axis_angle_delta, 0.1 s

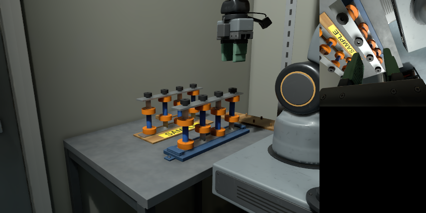R 284 -24 1128, 0 0 -100, -96 27 0, 40. Base. Camera -170 634 1182, 75 -62 -25, -64 -77 -3

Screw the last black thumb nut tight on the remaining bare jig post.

done
